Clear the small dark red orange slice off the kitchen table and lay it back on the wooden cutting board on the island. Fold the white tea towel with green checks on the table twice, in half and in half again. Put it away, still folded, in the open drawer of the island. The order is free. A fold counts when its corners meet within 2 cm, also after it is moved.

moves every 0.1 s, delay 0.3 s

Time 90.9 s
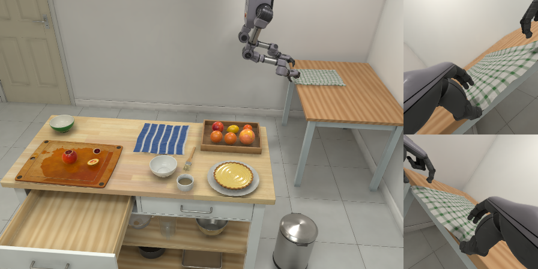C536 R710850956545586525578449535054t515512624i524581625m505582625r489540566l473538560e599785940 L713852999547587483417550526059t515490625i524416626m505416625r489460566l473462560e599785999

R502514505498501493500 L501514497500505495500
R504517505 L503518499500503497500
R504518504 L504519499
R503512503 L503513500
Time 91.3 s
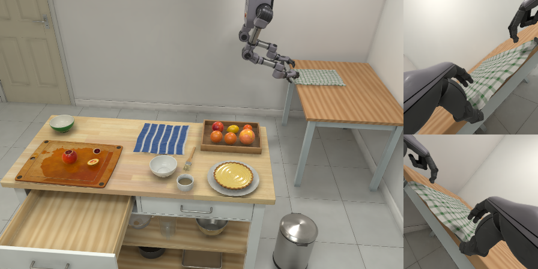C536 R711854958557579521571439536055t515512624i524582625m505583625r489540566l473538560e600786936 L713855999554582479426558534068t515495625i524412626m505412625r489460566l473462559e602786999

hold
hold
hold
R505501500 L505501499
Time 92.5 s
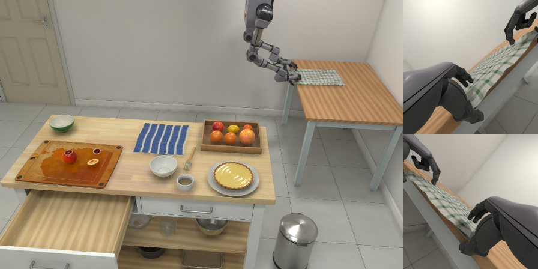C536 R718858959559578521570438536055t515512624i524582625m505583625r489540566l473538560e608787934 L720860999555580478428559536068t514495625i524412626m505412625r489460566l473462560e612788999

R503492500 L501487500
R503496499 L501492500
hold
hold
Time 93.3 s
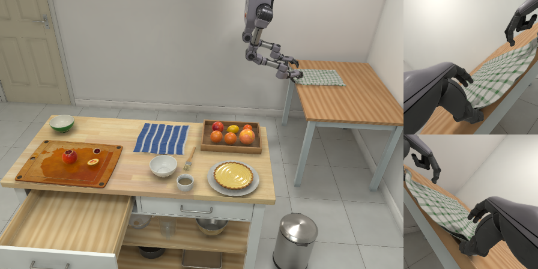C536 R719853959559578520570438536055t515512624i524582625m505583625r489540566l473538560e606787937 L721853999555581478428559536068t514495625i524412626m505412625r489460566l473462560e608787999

R498502499t500504500i500495500m500495500 L497502501t500497500i500504500m500505500
R498502499t500504500i500495500m500495500 L497502501t500497500i500504500m500505500
R498502499i500495500 L498502501t500497500i500504500m500505500
R498502498t500503500i500495500m500496500 L498502501t500497500i500505500m500505500
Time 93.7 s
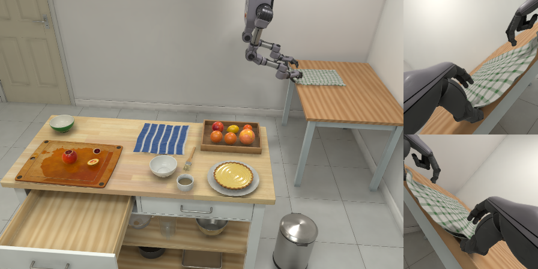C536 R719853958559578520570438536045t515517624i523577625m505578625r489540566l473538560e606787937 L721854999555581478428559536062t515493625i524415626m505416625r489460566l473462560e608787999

R498502498t500503500i500495500m500496500 L498502501t500497500i500505500m500505500
R498502499t500503500i500495500m500496500 L497502501t500497500i500505500m500505500
R497502500t500503500i500495500m500496500 L497502501t500496500i499506500m500505500
R498502499t500503500i499495500m500496500 L498502501t500496500i499506500m500505500
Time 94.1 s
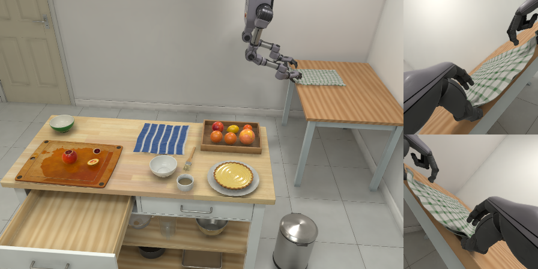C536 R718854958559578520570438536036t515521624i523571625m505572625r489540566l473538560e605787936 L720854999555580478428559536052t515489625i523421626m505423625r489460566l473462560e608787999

R498502499t500503500i499495500m500496500 L498502501t500496500i499506500m500505500
R498502499t500503500i499495500m500496500 L498502501t500495500i499506500m500505500
R498502499t500504501i499494500m500496501 L497502502t499495500i499506500m500505500
R498502499t500504500i499494499m500496500 L497502502t499494500i499506500m500505500
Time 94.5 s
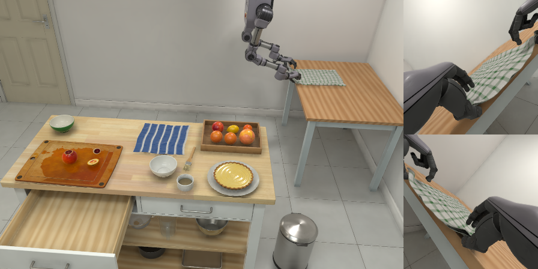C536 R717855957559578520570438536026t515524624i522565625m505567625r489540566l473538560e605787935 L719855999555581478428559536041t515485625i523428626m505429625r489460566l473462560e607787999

R498501499t500504500i499494500m500495500 L498502501t500494500i499506500m500505500
R498501499t500505500i500495500m500494500 L499501501t500494500i499506500m500505500
R499501499t500505500i500495500m500495500 L498501501t500493500i499507500m500505500
Rt500505500i499494500m500495500 L498502501t500493500i499507500m500506500
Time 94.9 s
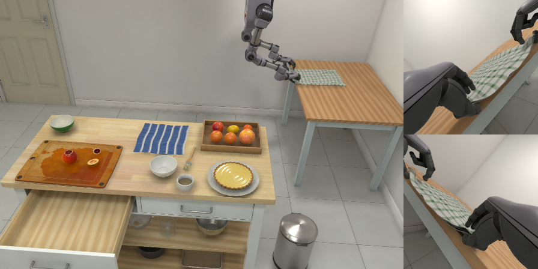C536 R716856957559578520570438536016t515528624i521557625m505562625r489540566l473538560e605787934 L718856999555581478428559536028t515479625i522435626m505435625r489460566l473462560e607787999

Rt500505500i500495500m500494500 L498502501t500493500i499507500m500506500
R500500500t500505500i500495499m500495500 L498502501t500493499i499507499m500506499
Rt500505500m500494500 Lt500493500i499507499m500506500
Rt500507500m500494500 L498501500t500494500i499506499m500505500
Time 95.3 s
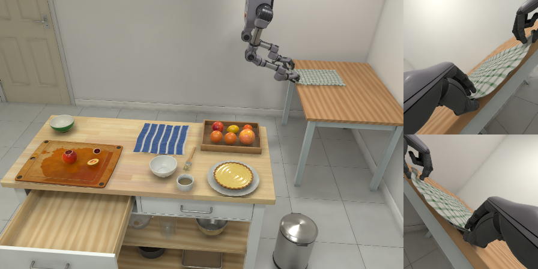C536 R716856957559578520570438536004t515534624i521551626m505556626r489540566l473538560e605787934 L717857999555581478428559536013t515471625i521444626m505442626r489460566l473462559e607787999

Rt500507498i500496499m500497498 Lt500495500m500505500
Rt501517494i499491496m500492495r500500498l500500498 Lt500492499m500506499
Rt502525490i499486494m500488493r500500497 Lt500495499i500502499m500502499
Rt503527490i499485494m500487494r500500497l500500497 Lt501487496i499507497m500506496r500500499l500500499
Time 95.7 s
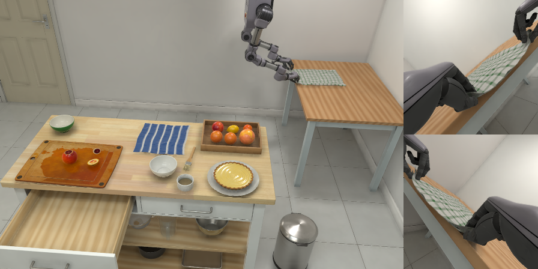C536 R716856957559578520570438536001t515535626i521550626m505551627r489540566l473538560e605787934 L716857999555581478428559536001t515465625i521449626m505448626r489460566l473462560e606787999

Rm500487493r500500497 Lt502479492i499512495m500510494r500500497l500500497
Rr500500497l500500498 Lt503474490i499515494m500513493
Rr500500497l500500498 Lr500500497l500500497
R502497500500499501500r500500497l500500498 L502497500500500501500r500500497l500500498
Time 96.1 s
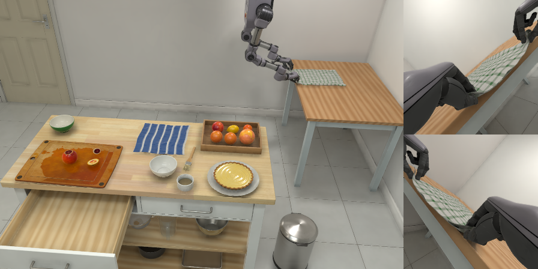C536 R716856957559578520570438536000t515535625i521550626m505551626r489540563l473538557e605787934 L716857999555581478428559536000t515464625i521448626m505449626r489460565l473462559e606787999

R506492500499496503500r500501497l500500498 L506491500500500503500l500500498
R512485500499493506500l500501498 L511483499500499505500r500500497l500500498
R517478499498491510500r500501498l500501498 L516476499500498507500l500499498
R521475499497490513500r500501498l500501498 L519473499500498508500r500499497l500499498
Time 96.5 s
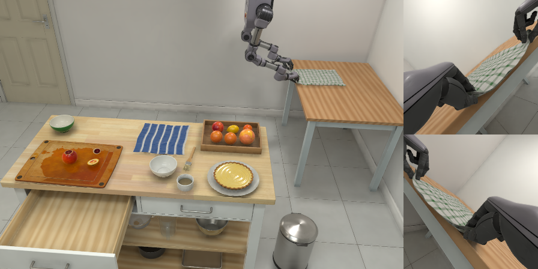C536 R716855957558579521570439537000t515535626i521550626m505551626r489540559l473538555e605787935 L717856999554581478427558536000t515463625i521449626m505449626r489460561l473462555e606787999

R521477499497491515500r500501499l500501498 L521475499500498511500l500499498
R521480499497492515500r500502499 L520478500500497514500r500499498l500499498
R520482499497493516500l500501499 L520480500500496515500r500499499
R522481499498493517500 L521481500500496516500r500499499l500499499
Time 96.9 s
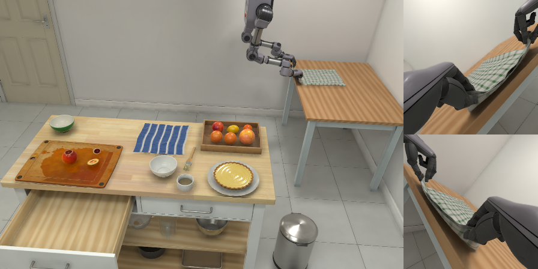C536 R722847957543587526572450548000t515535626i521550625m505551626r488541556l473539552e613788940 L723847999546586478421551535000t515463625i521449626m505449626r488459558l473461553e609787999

R523481500498493517500 L522481501500497515500r500499499
R522481500498493516500 L522482501500497515500r500499499
R519484501498493515500 L519484501500497514500
R514488500498495511500 L514488500500498510500
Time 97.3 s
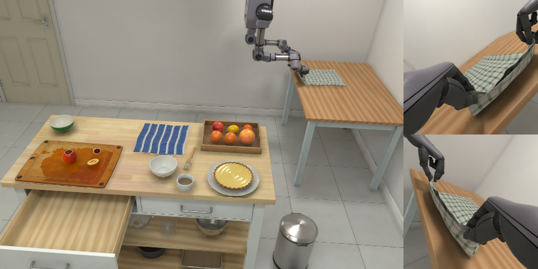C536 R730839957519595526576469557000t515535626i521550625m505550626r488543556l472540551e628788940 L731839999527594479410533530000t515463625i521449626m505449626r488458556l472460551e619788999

R508493499499497506500 L507493500500499505500
hold
R498501500
L500500500500500500500
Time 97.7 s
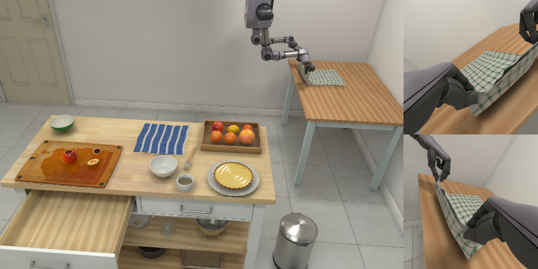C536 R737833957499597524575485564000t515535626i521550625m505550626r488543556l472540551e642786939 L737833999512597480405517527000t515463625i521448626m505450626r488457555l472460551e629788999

hold
L500500500
hold
hold
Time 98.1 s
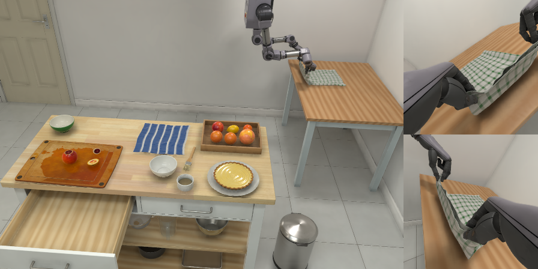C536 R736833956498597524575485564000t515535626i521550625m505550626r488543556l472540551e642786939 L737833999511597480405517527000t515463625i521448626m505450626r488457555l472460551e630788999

hold
hold
B505500500
B518499500
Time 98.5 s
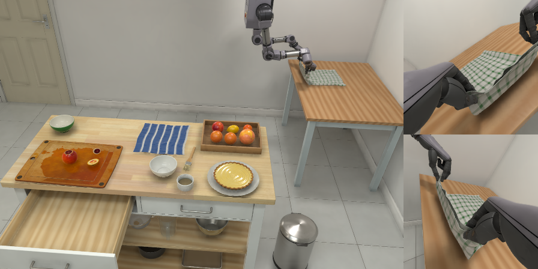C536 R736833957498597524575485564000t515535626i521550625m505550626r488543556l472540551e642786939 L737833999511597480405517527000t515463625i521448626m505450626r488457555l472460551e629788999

B534499501
B547498501
B553498501
B549498501
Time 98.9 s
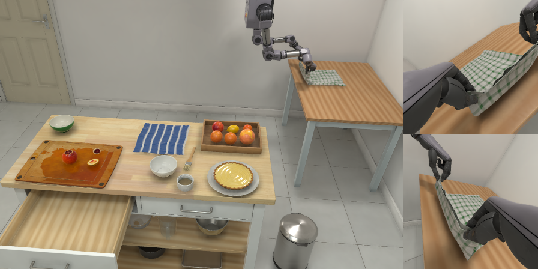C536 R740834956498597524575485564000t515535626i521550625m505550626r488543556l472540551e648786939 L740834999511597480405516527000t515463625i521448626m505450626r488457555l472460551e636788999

B539499501
B522500501
hold
hold
